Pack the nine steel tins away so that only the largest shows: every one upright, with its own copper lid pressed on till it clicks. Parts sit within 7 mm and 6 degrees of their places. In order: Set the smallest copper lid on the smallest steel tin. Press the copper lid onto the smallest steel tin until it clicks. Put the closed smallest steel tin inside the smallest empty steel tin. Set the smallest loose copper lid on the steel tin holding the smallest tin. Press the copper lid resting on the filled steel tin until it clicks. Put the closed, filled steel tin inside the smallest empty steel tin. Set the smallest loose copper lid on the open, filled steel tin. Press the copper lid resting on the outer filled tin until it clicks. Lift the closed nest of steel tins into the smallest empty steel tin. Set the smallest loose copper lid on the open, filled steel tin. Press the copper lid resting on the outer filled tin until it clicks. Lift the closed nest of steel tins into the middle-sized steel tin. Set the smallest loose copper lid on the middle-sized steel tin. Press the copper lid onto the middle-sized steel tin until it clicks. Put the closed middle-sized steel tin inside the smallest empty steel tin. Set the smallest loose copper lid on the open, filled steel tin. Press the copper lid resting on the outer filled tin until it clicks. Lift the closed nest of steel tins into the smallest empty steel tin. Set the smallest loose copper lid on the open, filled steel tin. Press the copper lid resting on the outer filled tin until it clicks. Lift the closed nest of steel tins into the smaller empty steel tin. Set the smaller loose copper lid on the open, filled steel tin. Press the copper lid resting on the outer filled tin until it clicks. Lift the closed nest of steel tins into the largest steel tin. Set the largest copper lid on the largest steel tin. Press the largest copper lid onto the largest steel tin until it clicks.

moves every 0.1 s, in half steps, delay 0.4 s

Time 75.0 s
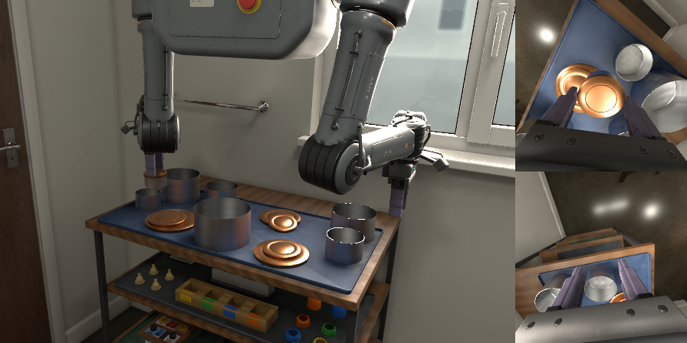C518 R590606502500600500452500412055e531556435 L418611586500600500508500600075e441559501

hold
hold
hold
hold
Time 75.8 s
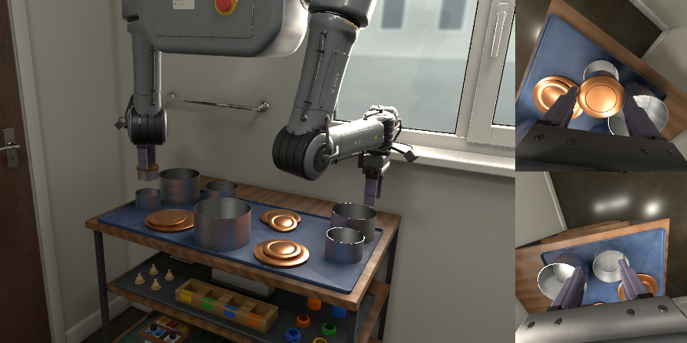C518 R583606515500600500452500412055e525556446 L411611598500600500508500600075e435559512

L499540498
L499554498
L499560498
L499562498
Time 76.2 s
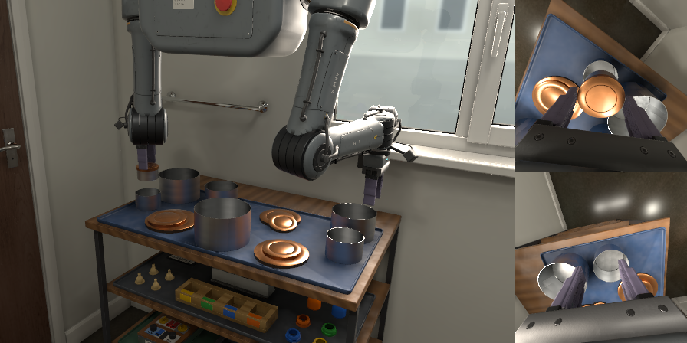C518 R583606515500600500452500412055e525556446 L410613598500600500508500600075e435559512

L500552500
L501538502
L498528501
L497522499501500502510
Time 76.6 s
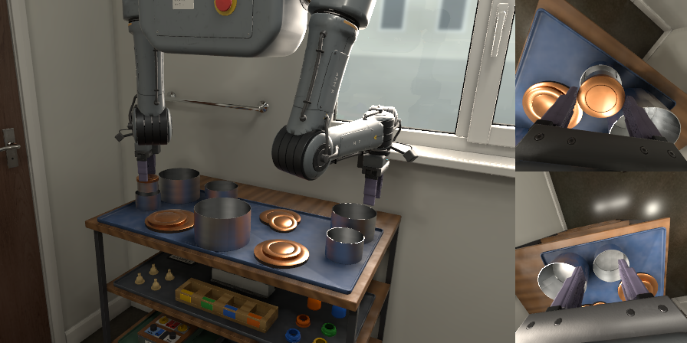C518 R583606515500600500452500412055e525556446 L410628598500600500508500600075e438559513

L500510500501500502509
L500502500500500500500
hold
hold
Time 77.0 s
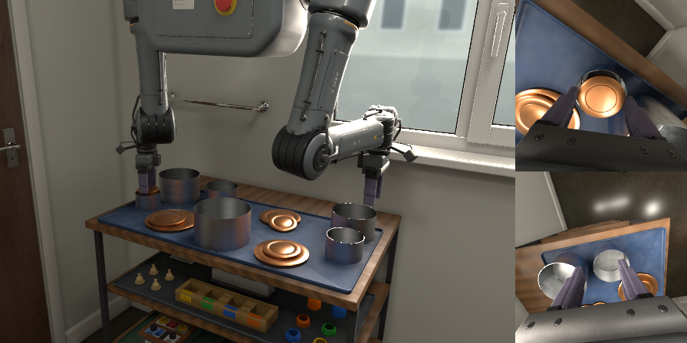C518 R583606515500600500452500412055e525556446 L410634598499600500508500600075e439559515

hold
R500500500500500500489 L502496499500500500460
L502480499
R498500501 L504462500
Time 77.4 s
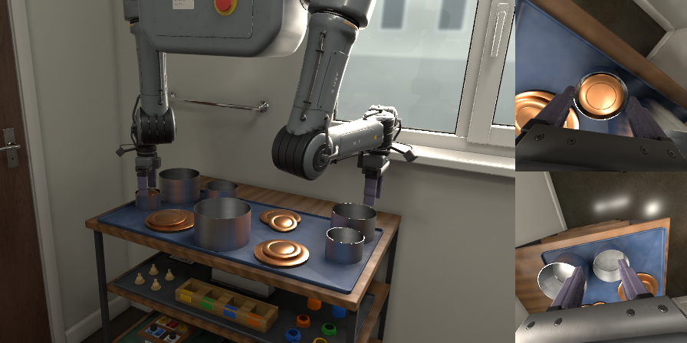C518 R583606515500600500452500412055e525556446 L410635598499600501508500600084e439559515

R491504509 L522448495502502499500
R483506519502500499500 L545440487501506497500
R473508526504500500500 L572452477501508497500
R464512533504500500500 L589470475503510496500
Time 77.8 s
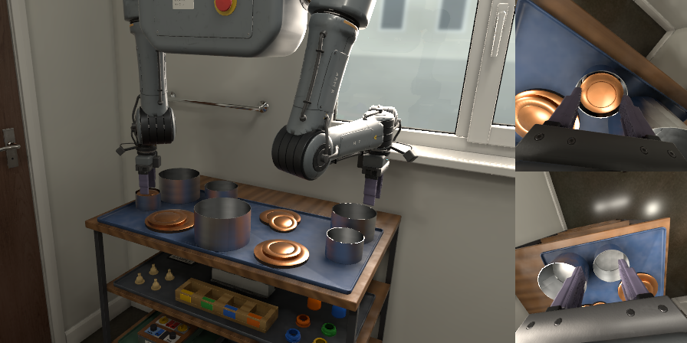C518 R582606515500600500452500412046e525556446 L411631598499600501508499600044e438559513

R459514538506498499500 L598486471504512495500
R460512540506498499500 L603496471504512495500
R459512538505500502500 L600500471503512496500
R458512541505500502500 L599500473503512496500
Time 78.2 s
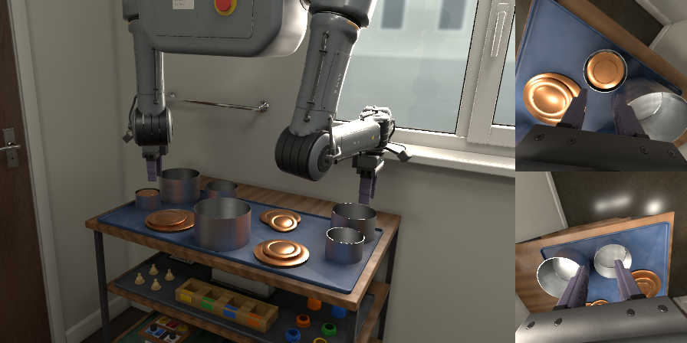C518 R578608520500600502452502412044e528556444 L422621595500600502513498599044e439558504

R458512541506500499500 L601500472504510495500
R460512540506500499500 L602500470504510495500
R459514538504500500500 L600500471504512495500
R458512541507498501500 L599500473504512495500
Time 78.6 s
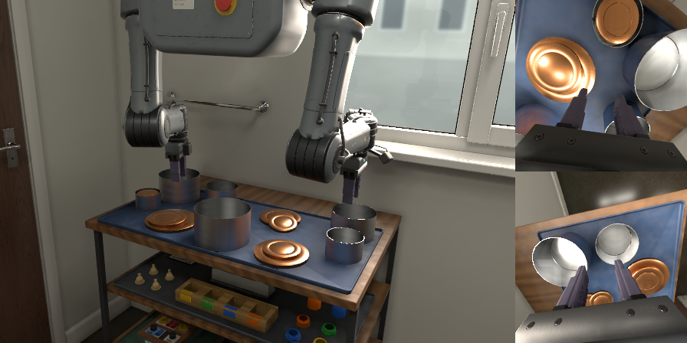C518 R568611528500600506453505412044e533557443 L445620588503600505522495597044e436556496

R460512540507498501500 L601500472503512496500e491504521
R460512540504500500500 L601500472503512496500e496506527
R461512542504500500500 L602500474504512495500e498508530
R458514541507498501500 L599500473504512495500
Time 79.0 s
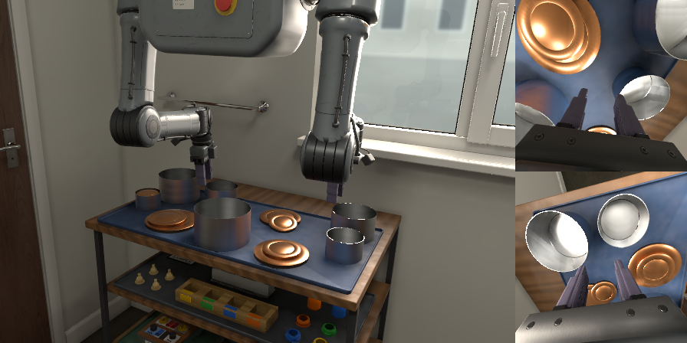C518 R559614537501600510453509412044e540558444 L467620582506599508530491595044e430556495

R459522538 L600506471503512496500
R461530537504500500500 L598514471503510496500
R466548534506500499500 L585530476503508496500
R472564524 L569546481503508496500
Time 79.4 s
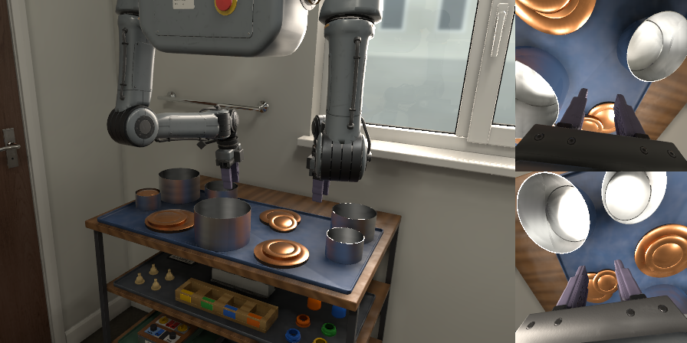C518 R550616546501599514454513412044e546559449 L490620576510599510538487592044e429558503

R484558513503500501500 L541546487
R492544507 L515536494501502497500
R496526502 L504520498
hold
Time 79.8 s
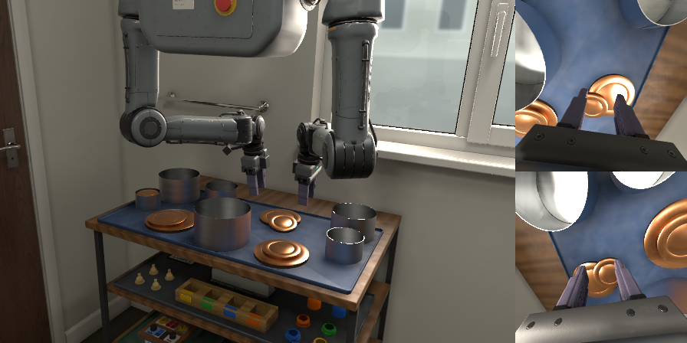C518 R542626554502598517454516413044e551559456 L510625570513599511545484588044e437559507

hold
hold
R499514498 L498518501
R499528498498500501500 L498538501498500501500e521498493
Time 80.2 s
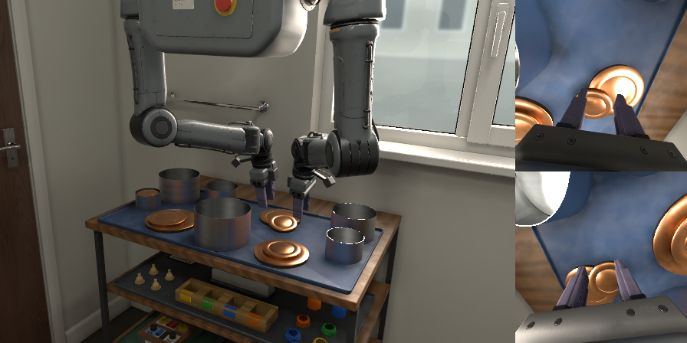C518 R540634555502598518454517413044e552559458 L514631569514598512546483587044e440558506

R499542498 L500546500e525498496
R500550500 L500546500e521498500
R500544500 L498538501
R498530501 L500526500
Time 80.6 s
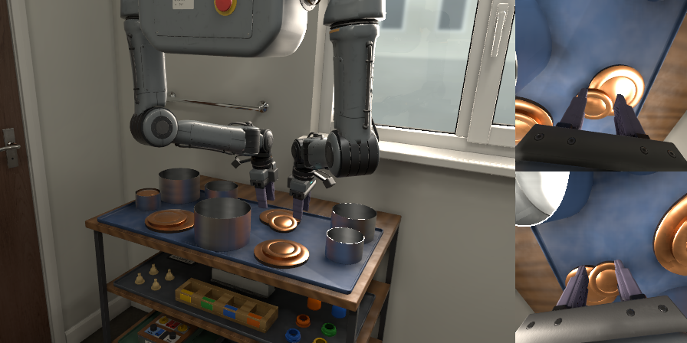C518 R540637555501598518454516413044e552559459 L514636569514598511546484587044e442558505

R495516503 L506512499
R489504504 L509504495
R487498505 L512500493
R488496507 L512498493
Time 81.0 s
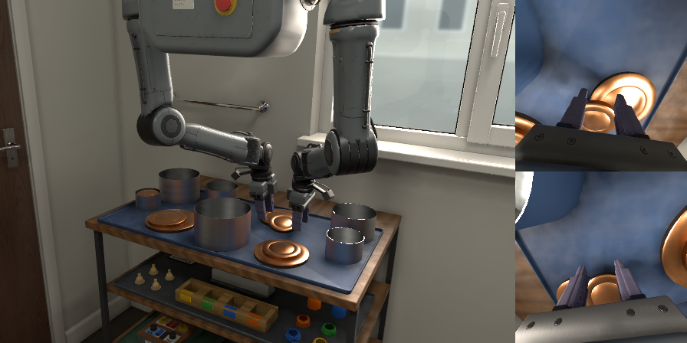C518 R540645555501598518454516413044e552559462 L514643569514598511546484587044e445558505

R485480506 L511480494
R479458507499496503500 L504458495497502499500
R461434508494496506500 L486440499492502502500
R442418511491496509500 L467426502489500504500
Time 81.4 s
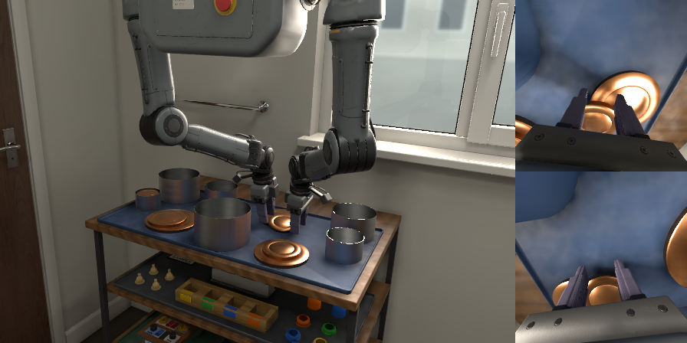C518 R539647556502598517453516413045e552559464 L515645568513598511546484587044e446558506

R428416514488496511500 L453422505484500504500
R425420513486496512500 L452428503484500504500
R439434513490496510500 L462442502488502502500
R453454510493496508500 L477460499488502500500
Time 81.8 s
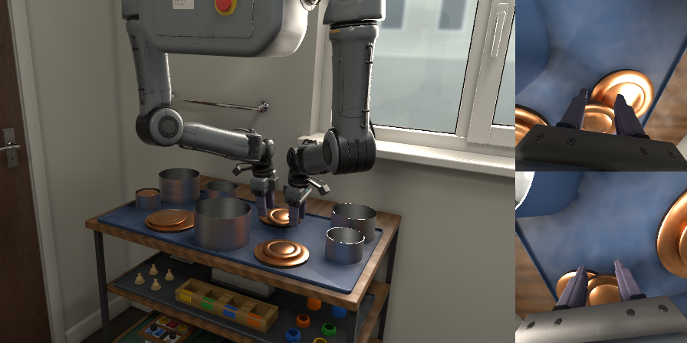C518 R535636556501599513453512413045e549559463 L511635568510599508546488588045e439558507

R471474505 L495478496
hold
hold
L511498494
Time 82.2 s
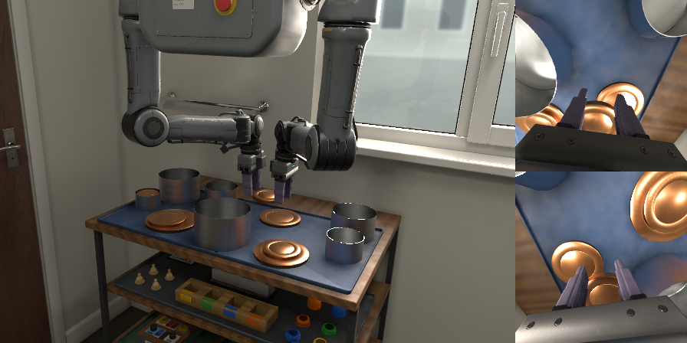C518 R524622558496600504453501412045e540559468 L500621570505600499546499589045e433559509

hold
hold
B499506500
B497515500
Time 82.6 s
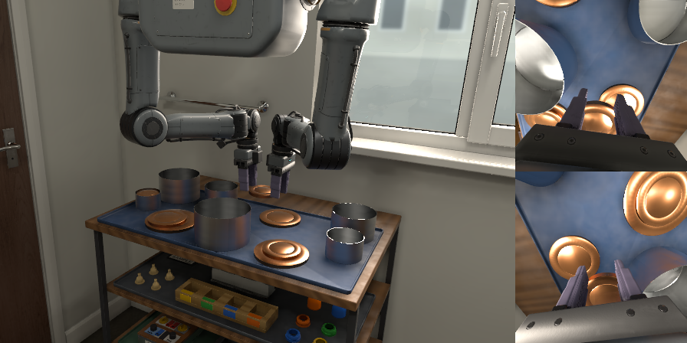C518 R522620558496600502453500412045e540559468 L498619570505600497546500589045e433559509

B495525500
B494534500
B493542500
B492548500
B491554500
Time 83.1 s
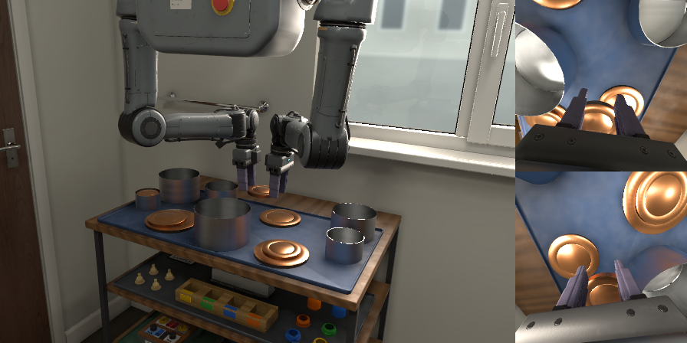C518 R517620560495600502453500412045e534559470 L493619572505600497546500589045e427559511

B490559500
B489563499
B489565499
B489566500
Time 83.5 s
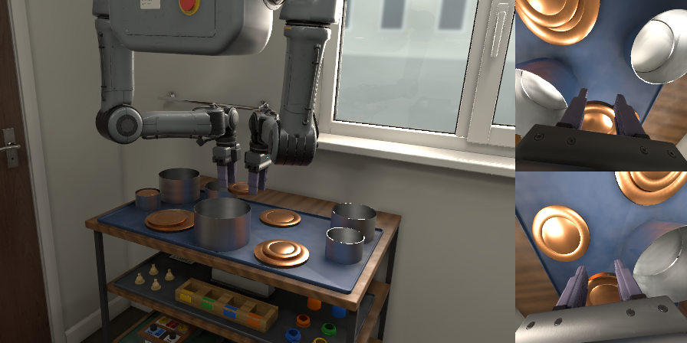C518 R500620566495600502453500412045e514559476 L476619578505600497546500589045e407559518

B489565500
B489564500
B489561500
B490556500
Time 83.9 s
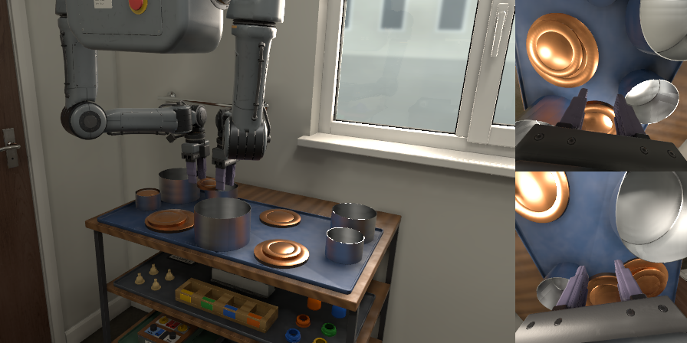C518 R472620575495600502453500412045e486559486 L448619587505600497546500589045e379559527

B491550500
B493544500
B494536500
B495528500
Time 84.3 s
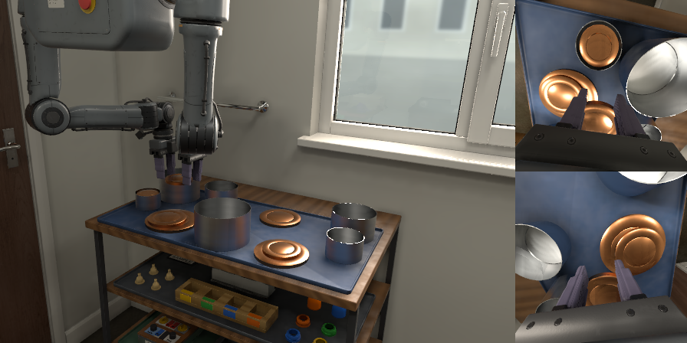C518 R445620584495600502453500412045e459559495 L421619596505600497546500589045e353559536

B497519500
B498510500
hold
hold
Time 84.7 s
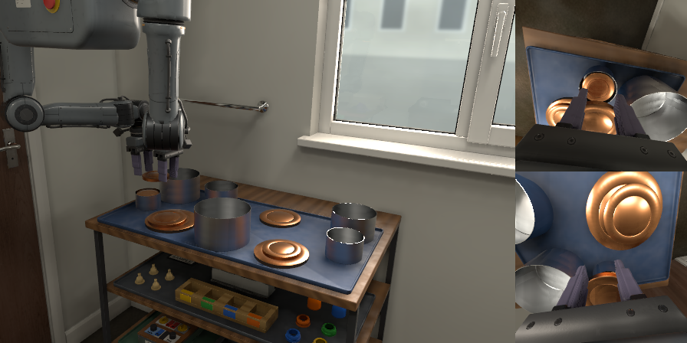C518 R426620591495600502453500412045e443559500 L402619603505600497546500589045e337559542

hold
hold
hold
hold
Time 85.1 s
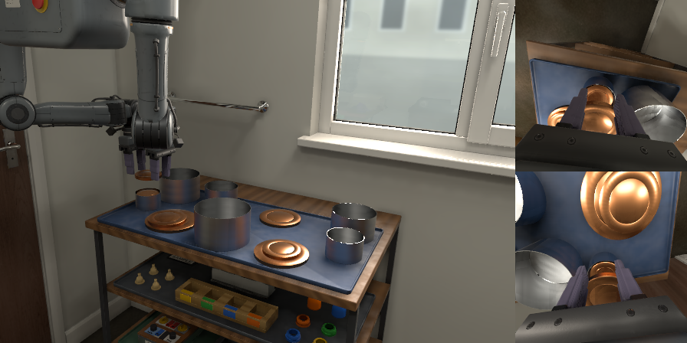C518 R423620591495600502453500412045e441559501 L400619603505600497546500589045e334559542

R484510504505498502500 L509510495503500494500
R482524505511498499500 L506524494507500492500
R479538503515496494500 L502540492512502489500
R477544504517496493500 L501548493513502486500
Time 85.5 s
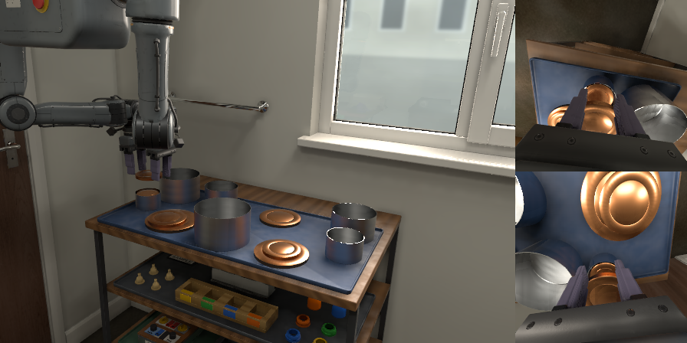C518 R424620591495600502453500412045e441559501 L400619603505600497546500589045e334559542

R479542503514496497500 L503544494509502488500
R484532504509498500500 L508532493505502493500
R487518505 L511520496
R487508505 L511512496
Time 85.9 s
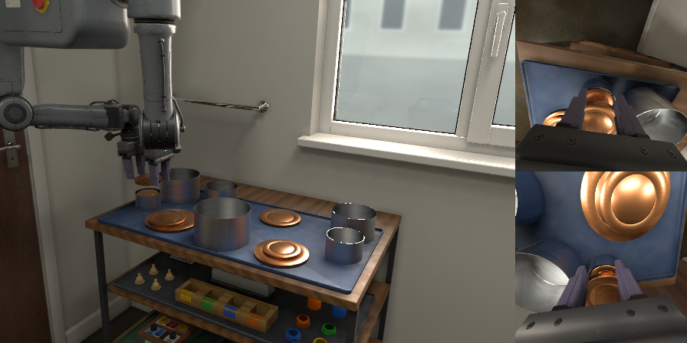C518 R422627591501600509453508412045e448559500 L398626604509599504546492589045e335557534

R488502507 L512504498
R489500508 L513500500
R490498510 L514498501
R490498510502496504500 L514498501
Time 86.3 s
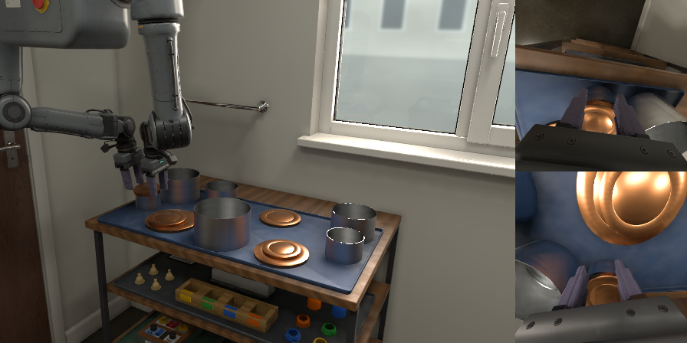C518 R421633591503599513453513413045e451558501 L398633603512599508545487588045e336557531

R490498510 L513498500
R490498510500496504500 L513498500498502496500
R491498509497498506500 L515500499493502499500
R490500508493498508500 L515502499489502501500
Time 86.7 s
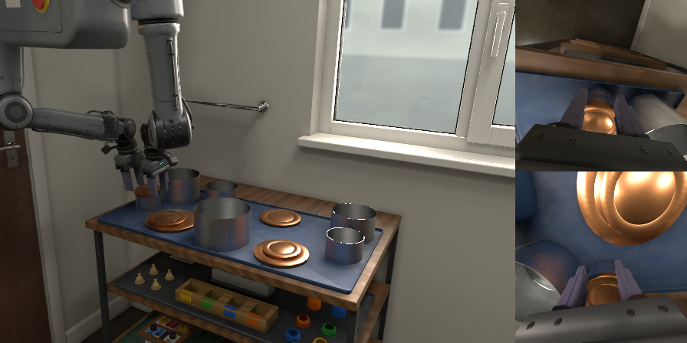C518 R422634592503599513453513413045e450558502 L398634604512599508545487588045e337557532

R489502508490498510500 L513504500488502502500
R488502507490498510500 L512504498486502503500
R488502507493498508500 L512502498490502503500
R489502506497496506500 L513502495494500501500
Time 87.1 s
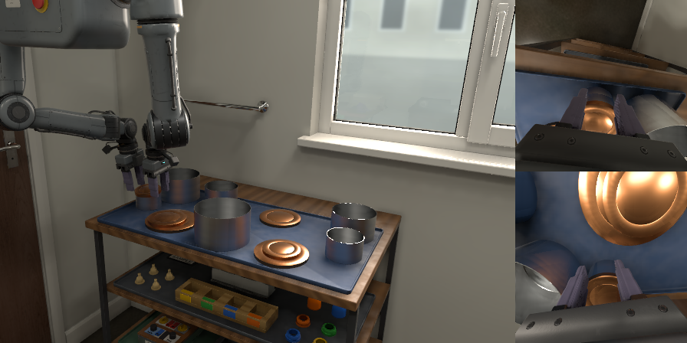C518 R422634592501599510453510412045e448558503 L398634605511599505545491589045e339558534

R487500505
hold
R487498505502498504500
hold
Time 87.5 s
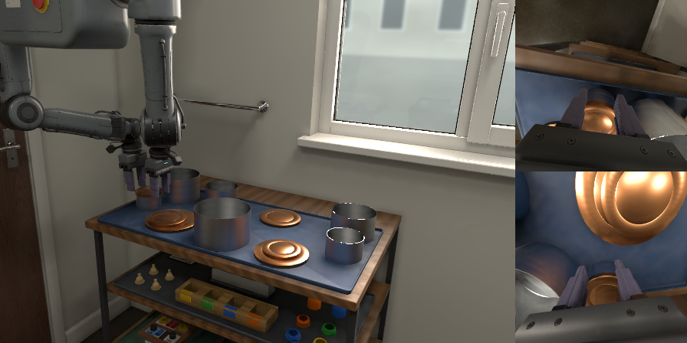C518 R422636593497600502453501412045e443558507 L398636605506600497546500589045e341558539

R487496505
R490496503 L510498497
R499496498 L501498502
R506494494 L495496503
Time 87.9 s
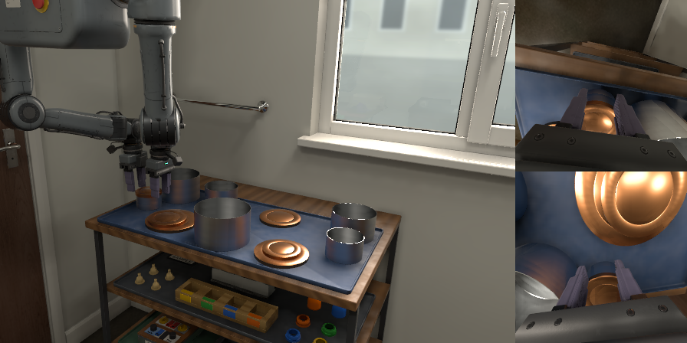C518 R422636593497600501453500412045e443558507 L398636605505600497545501589045e341558539

R506490494502498504500 L493488504
R499488498502498504500 L501484497501500502500
R488492507502500504500 L514490492
R481500511 L519500492
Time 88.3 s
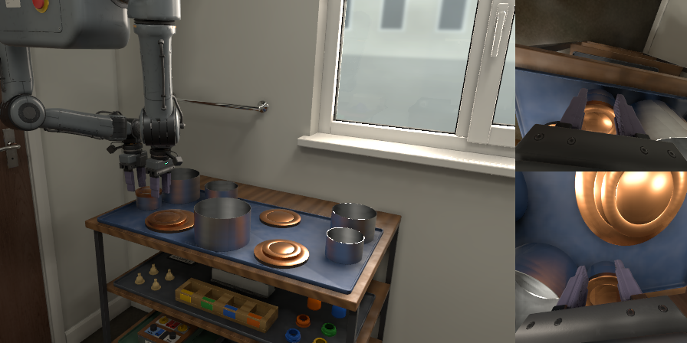C518 R423635593496600502454500411044e443558506 L398636606506600496546500589044e342558538

R488510507 L511510494
R496514502 L503516496
R502514499 L499514498
R502512499 L500512500
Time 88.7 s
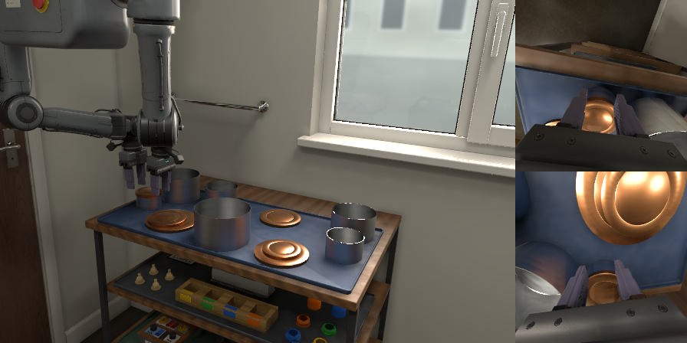C518 R421633593494600503454500411044e442558505 L400633605506600497546500589044e341558539

R499514498 L500512500
R499516498 L500514500
hold
R501514497 L500512500
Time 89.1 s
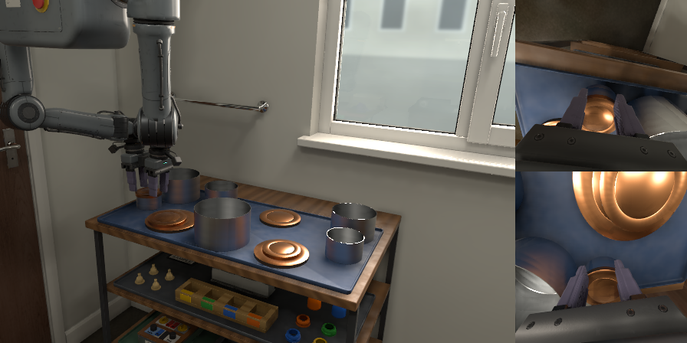C518 R420635594494600504454500411044e442558506 L400635604506600497546500589044e341558539

R501506497 L500504500
R501500497 L499498498
R501492497 L500492500
R505488497 L495488503
R517492493 L482490510
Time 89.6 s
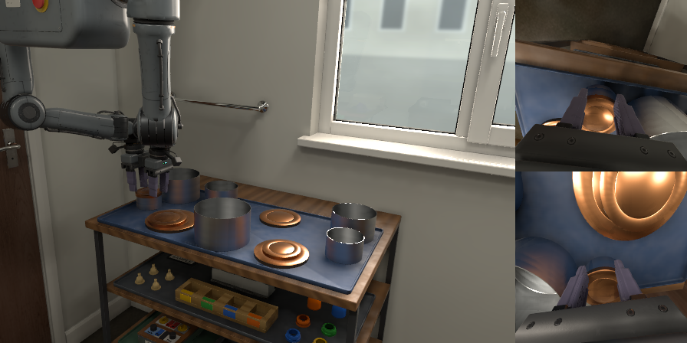C518 R420635594493600504454500411044e442558506 L400635604506600496546500589044e341558539

R521498488 L476498511
R513500491
hold
R501500502 L501500502
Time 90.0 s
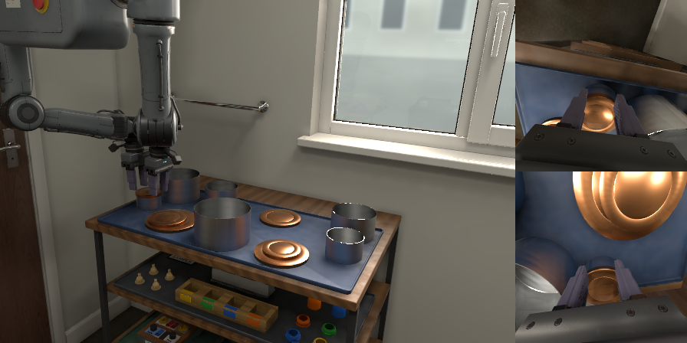C518 R421633593494600504454500411044e442558505 L400633605506600497546500589044e340558539

hold
R498502501
R499506503 L499504503
R500512504 L499510503
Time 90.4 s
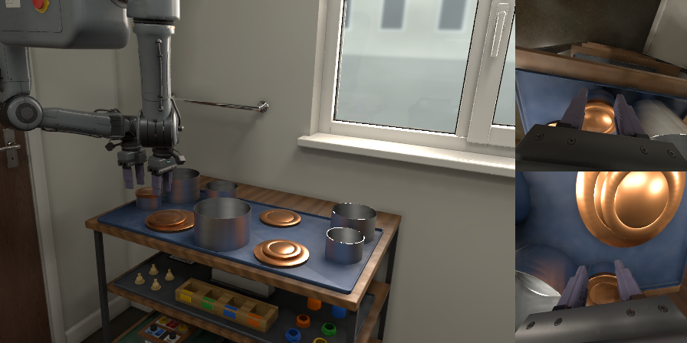C518 R424633592494600503454500411044e443558503 L397633606506600497546500589044e340558539

R499514503 L501514502
R498512501 L502514499
R495508503 L507506496
R488502507 L512502493
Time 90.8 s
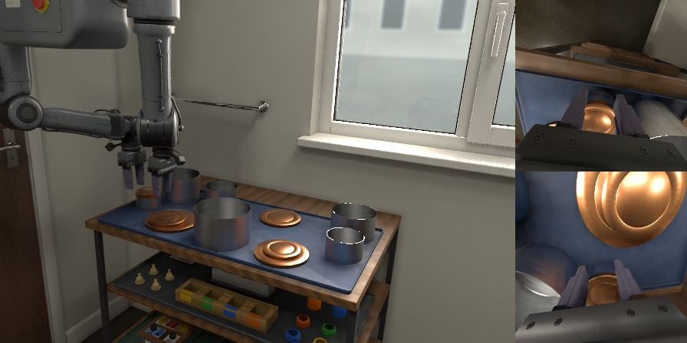C518 R424635592494600504454500411044e443558504 L397634606506600497546500589044e340558539

R484498509 L514500492
R483492507 L514494492
R483474507 L516476491
R484450509 L517450493500500496500
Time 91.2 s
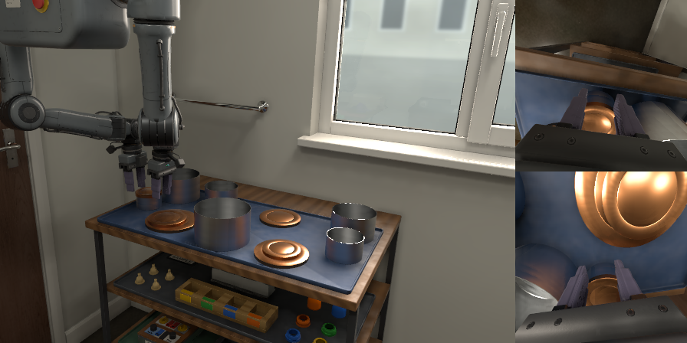C518 R423636593494600503454500411045e443558506 L398636606506600497546500589045e341558539

R484422509502498504500 L515424494
R486404508 L517406493
R492400507 L523400492
R508410502 L539410488e496502530
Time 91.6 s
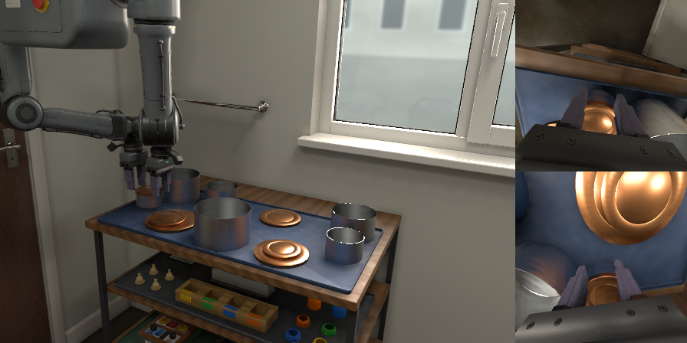C518 R422631593496600502454500411045e443558505 L398631605504600498546500589045e338559541

R534434495 L566436480e517502536
R558462489 L589462474
R573484483 L604484468
R568498483 L599496469
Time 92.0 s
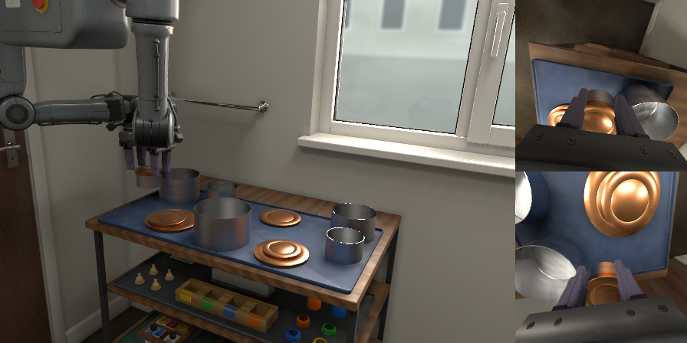C518 R426610592496600502454500411045e439558502 L402610605504600498545500589045e332559547

R551500488 L581498474
R527500495 L558498482
R504500503 L534496488
R489498506
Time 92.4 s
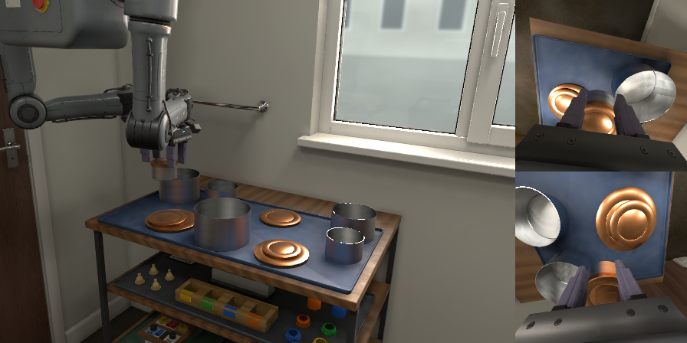C518 R444607588496600502453500412045e438559498 L420608600504600498545500589045e340559555

hold
hold
B500499500
B500494500
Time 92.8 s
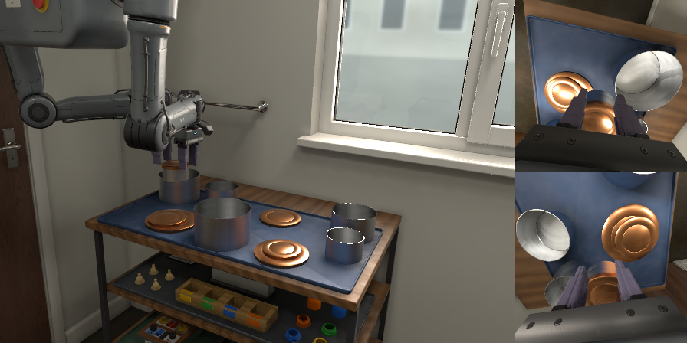C518 R447608587496600502453500412046e438559497 L423608599504600498545500589045e344559556

B500488500
B500480500
B499473500
B499467500
B499461500
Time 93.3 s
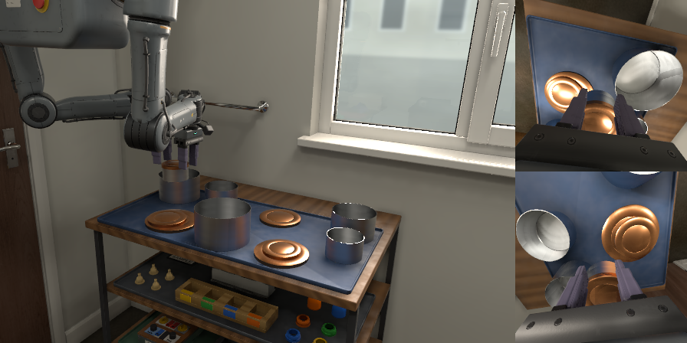C518 R448608586496600502453500412046e441559496 L425608598504600498545500589045e347559554

B499455500
B499450500
B498445499
B498441499
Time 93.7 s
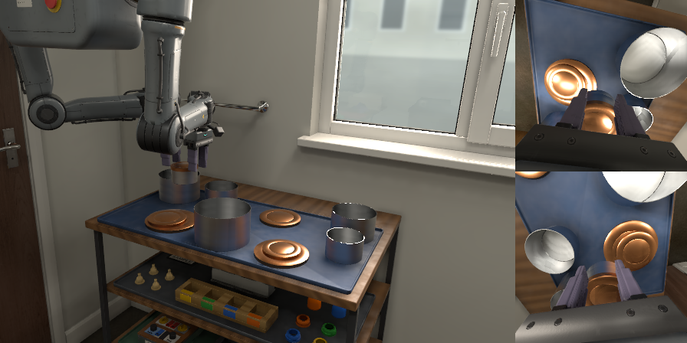C518 R460608580496600502453500412046e453559489 L436608592504600498545500589045e359559547

B498438500
B499434500
B499432500
B498431500
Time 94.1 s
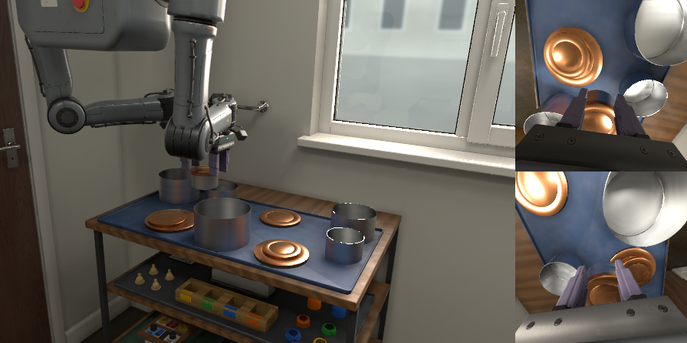C518 R483608566496600502453500412046e474559476 L459608578504600497546500589045e380559535

R485498506503498505500 B498430500
B498430499
B498431499
B498432500
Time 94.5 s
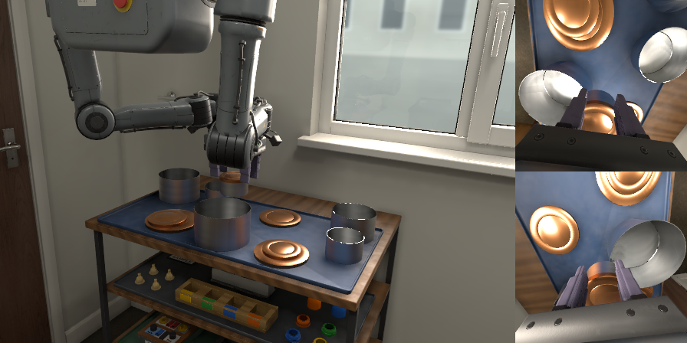C518 R509608551496600502453500412046e500559461 L486608563504600498546500589045e406559520

B498434500
B499437500
R484496509 B499441500
B499445500
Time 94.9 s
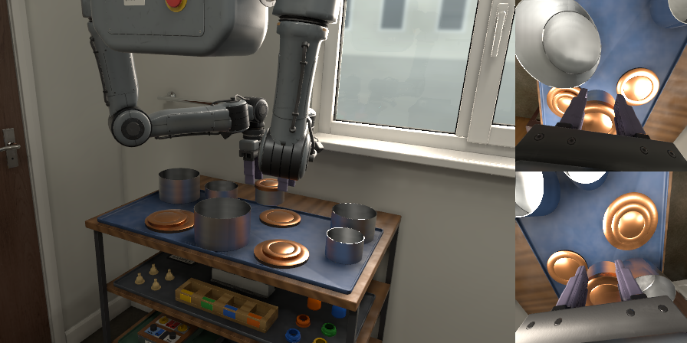C518 R536608535496600502453500412046e527559445 L513608548504600497546500589045e433559505

B498449500
B498455500
B499461499
B500467499
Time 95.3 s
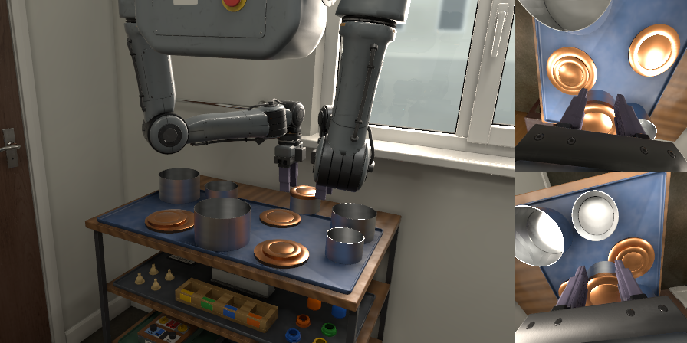C518 R557608524496600502453500412046e550559432 L534608536504600498546500589045e457559491

B500473500
B499479500
B499486500
hold
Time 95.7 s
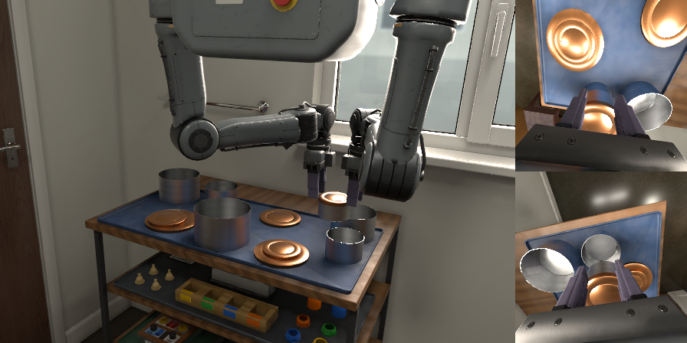C518 R574608513496600502453500412046e566559423 L550608526504600497546500589045e473559482

L513494495
hold
hold
hold
